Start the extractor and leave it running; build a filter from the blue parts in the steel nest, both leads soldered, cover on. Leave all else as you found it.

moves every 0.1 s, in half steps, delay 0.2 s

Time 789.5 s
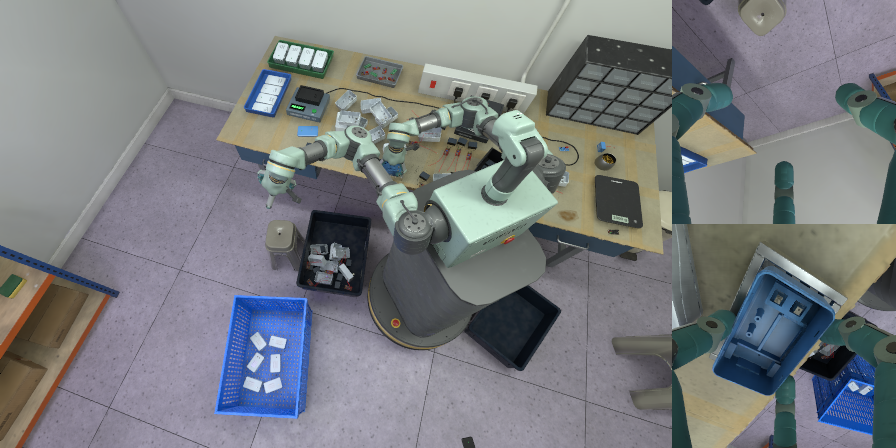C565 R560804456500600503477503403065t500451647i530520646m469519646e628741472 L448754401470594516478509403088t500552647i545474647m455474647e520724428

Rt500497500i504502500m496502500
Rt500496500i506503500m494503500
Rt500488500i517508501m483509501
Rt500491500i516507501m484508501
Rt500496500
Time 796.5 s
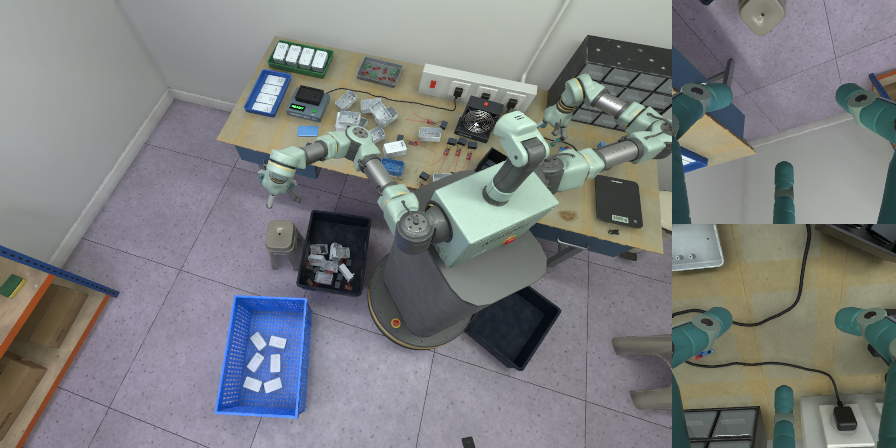C565 R712777474500600500446500584087t500448647i545526647m456526647e744707411 L449754401469594516478509403088t500552647i545474647m455474647e520725428

R651564514499570498500
R642556513501564497500
R626546512501558497500
R599534508501544497500
R570522506501532497500
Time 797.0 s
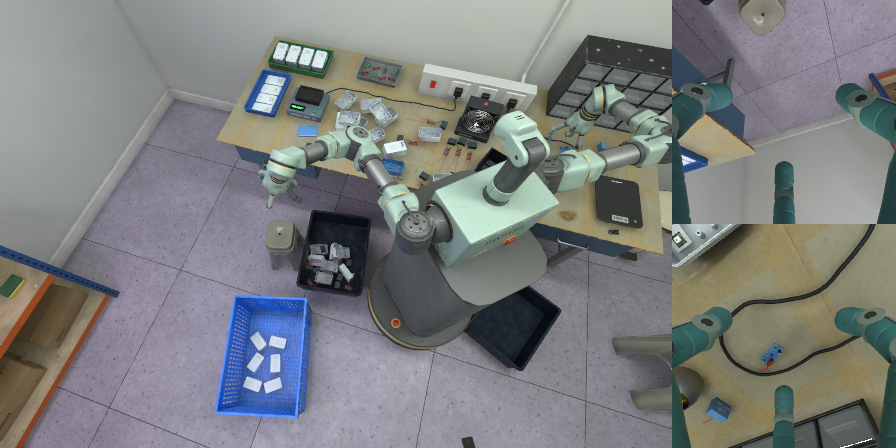C565 R739790476499600499486501599087t500448647i545526647m456526647e745708409 L449754401469594516478509403088t500552647i545474647m455474647e520725428

R539510502
hold
R506498498
hold
R501498497500500500500
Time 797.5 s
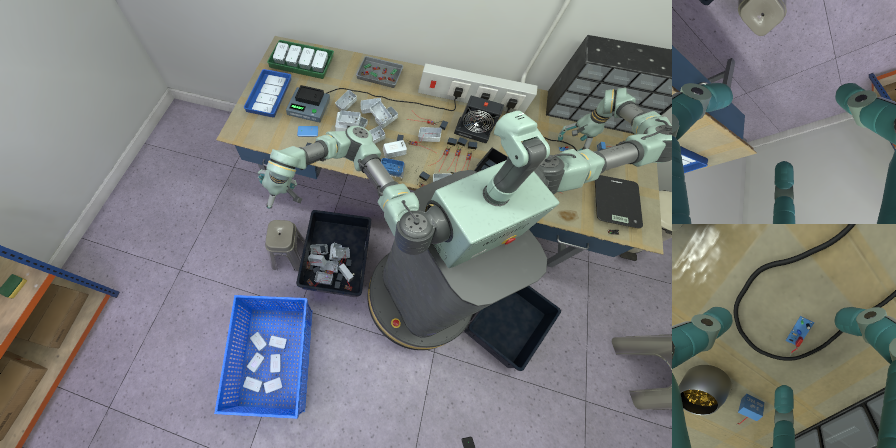C565 R750794478500600500504500600087t500448647i545526647m456526647e744710411 L449754401469594516478509403088t500552647i545474647m455474647e520725428

hold
hold
hold
R497496497
hold
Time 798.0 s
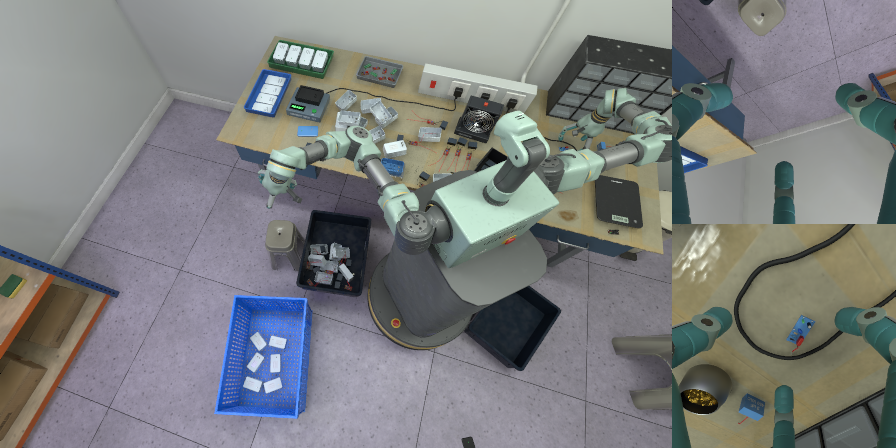C565 R751794478500600500504500600087t500448647i545526647m456526647e744710412 L449754401469594516478509403088t500552647i545474647m455474647e520725428

hold
hold
hold
hold
hold
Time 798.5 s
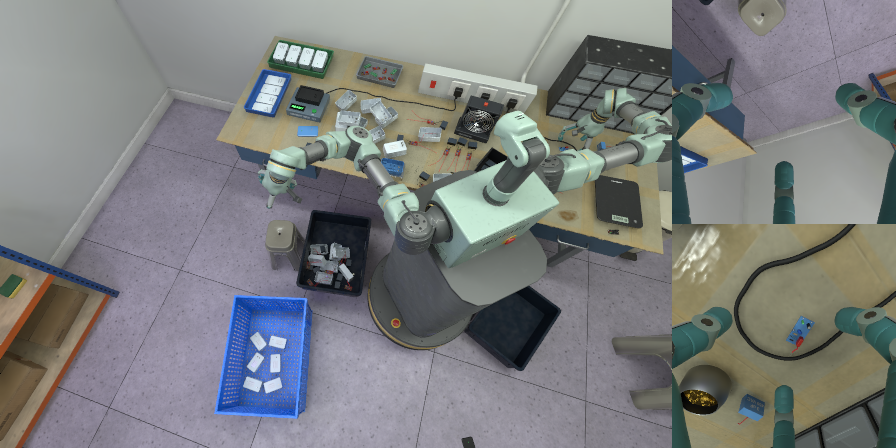C565 R750794478500600500504500600087t500448647i545526647m456526647e744710411 L449754401469594516478509403088t500552647i545474647m455474647e520725428

hold
hold
hold
hold
hold
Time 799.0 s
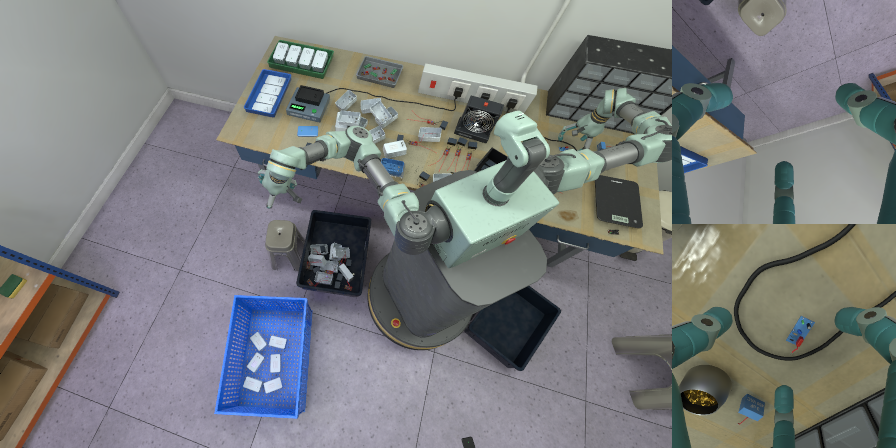C565 R750794478500600500504500600087t500448647i545526647m456526647e744710411 L449754401469594516478509403088t500552647i545474647m455474647e520725428

hold
hold
hold
hold
hold
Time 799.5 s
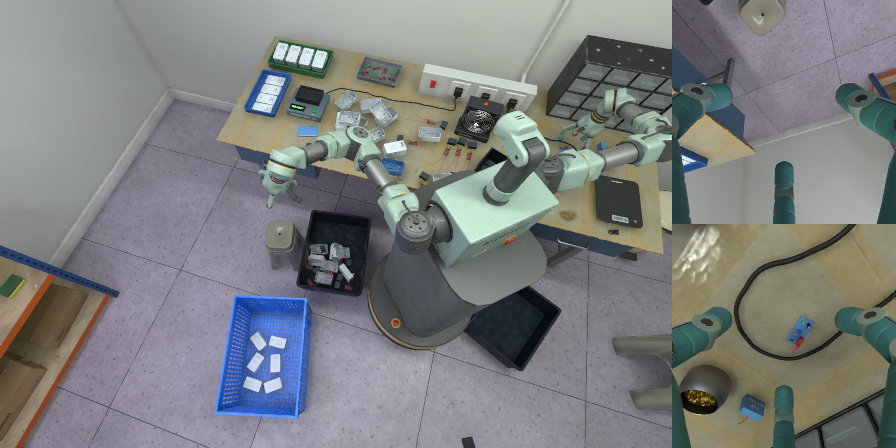C565 R750794478500600500504500600087t500448647i545526647m456526647e744710411 L449754401469594516478509403088t500552647i545474647m455474647e520725428

hold
hold
hold
hold
hold
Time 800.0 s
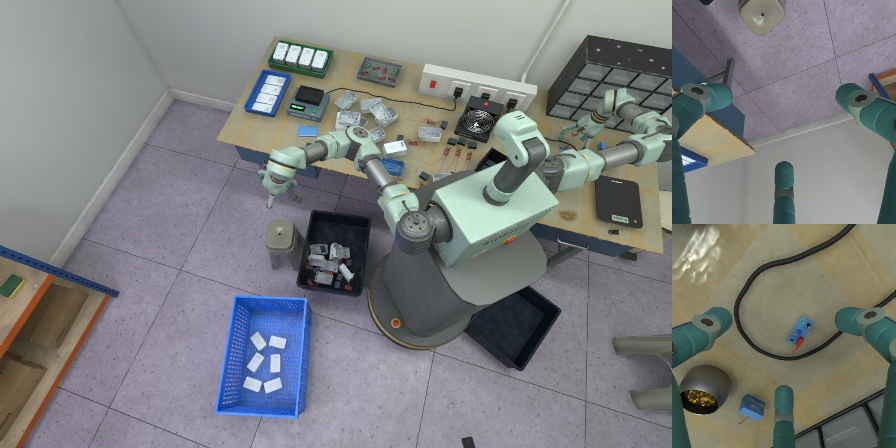C565 R750794478500600500504500600087t500448647i545526647m456526647e744710411 L449754401469594516478509403088t500552647i545474647m455474647e520725428

hold
hold
hold
hold
hold
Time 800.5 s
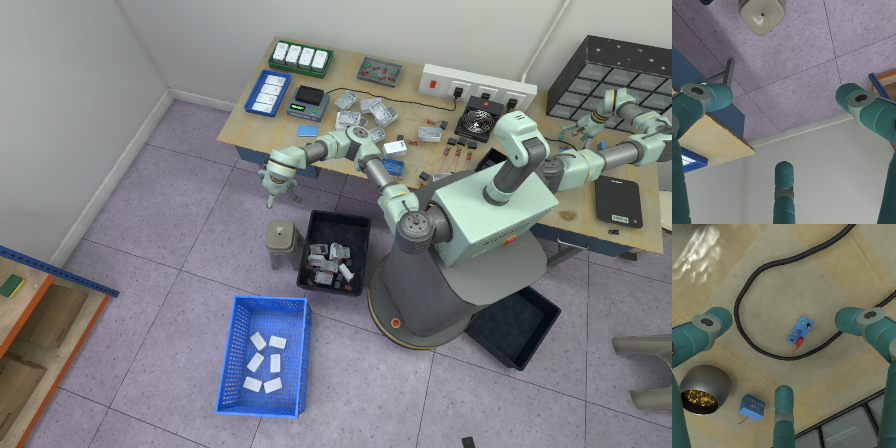C565 R750794478500600500504500600087t500448647i545526647m456526647e744710411 L449754401469594516478509403088t500552647i545474647m455474647e520725428

hold
hold
hold
hold
hold
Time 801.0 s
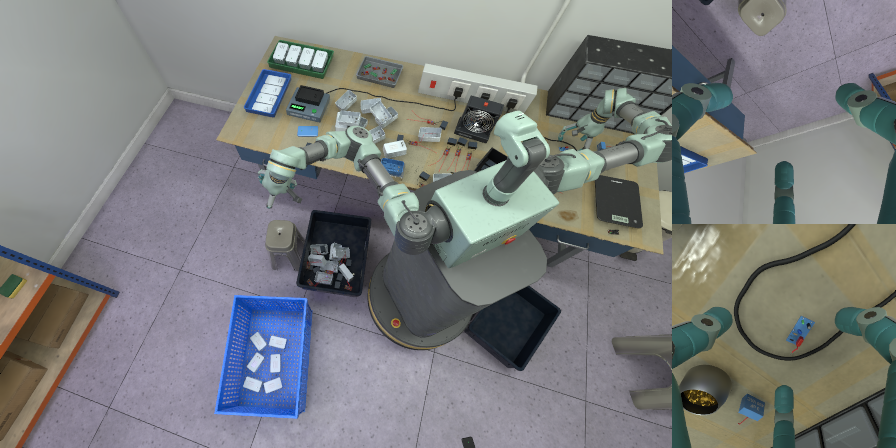C565 R750794478500600500504500600087t500448647i545526647m456526647e744710411 L449754401469594516478509403088t500552647i545474647m455474647e520725428

hold
hold
hold
hold
hold
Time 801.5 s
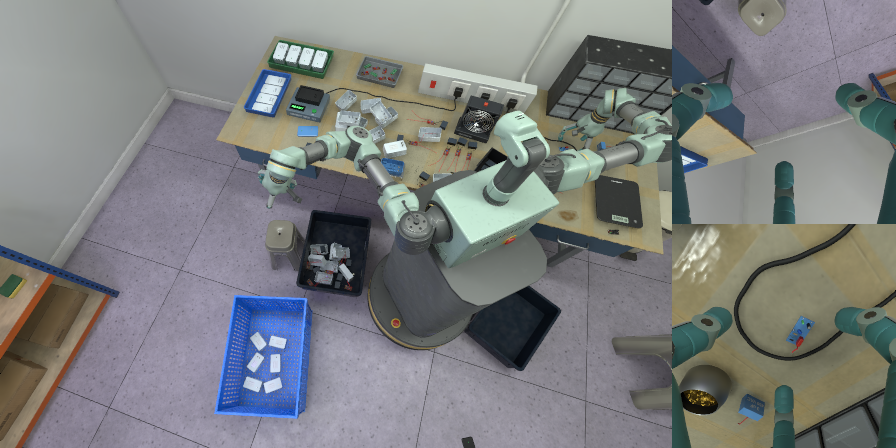C565 R750794478500600500504500600087t500448647i545526647m456526647e744710411 L449754401469594516478509403088t500552647i545474647m455474647e520725428

hold
hold
hold
hold
hold
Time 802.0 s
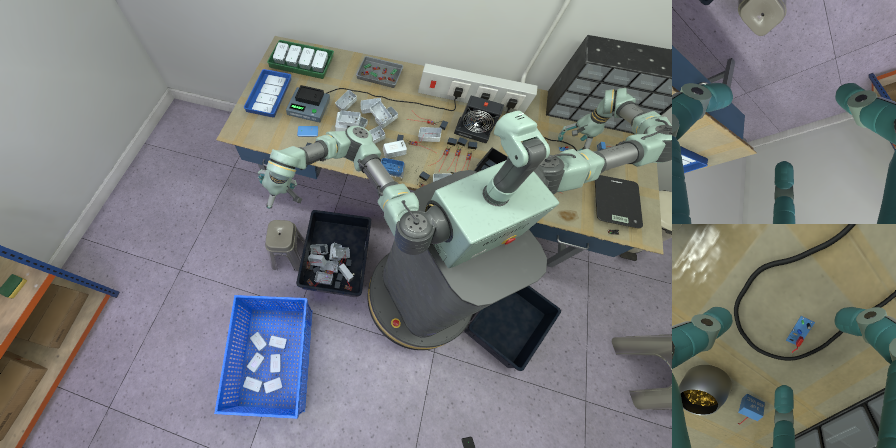C565 R750794478500600500504500600087t500448647i545526647m456526647e744710411 L449754401469594516478509403088t500552647i545474647m455474647e520725428

hold
hold
hold
hold
hold
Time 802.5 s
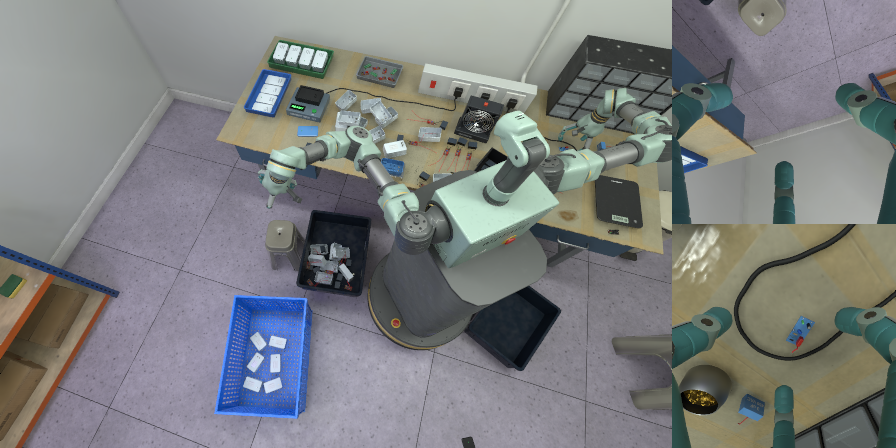C565 R750794478500600500504500600087t500448647i545526647m456526647e744710411 L449754401469594516478509403088t500552647i545474647m455474647e520725428

hold
hold
hold
hold
hold
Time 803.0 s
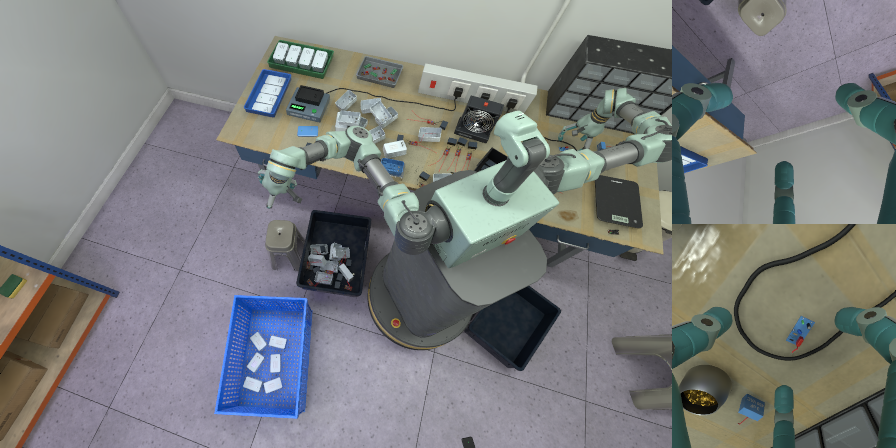C565 R750794478500600500504500600087t500448647i545526647m456526647e744710411 L449754401469594516478509403088t500552647i545474647m455474647e520725428

hold
hold
hold
hold
hold
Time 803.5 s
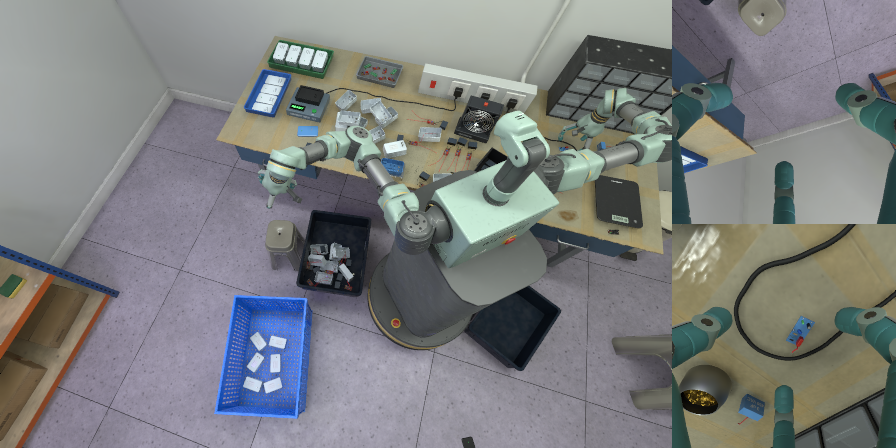C565 R750794478500600500504500600087t500448647i545526647m456526647e744710411 L449754401469594516478509403088t500552647i545474647m455474647e520725428

Rt500510500i493496500m507496500
Rt500503502
Rt500506501
Rt500513498i494497500m506497500
Ri495497500m505497500
